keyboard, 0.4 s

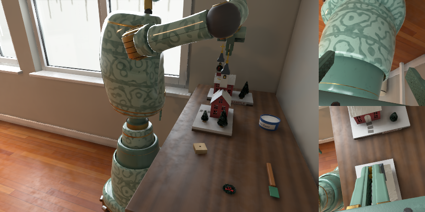R 322 161 962, 16 87 46, 95 0 -33, 4. L -46 696 1309, -6 82 -57, 100 1 -9, 110. Base. Camera 1323, 1 41 91, 100 -1 0

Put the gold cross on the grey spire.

R> f8 s1 x2
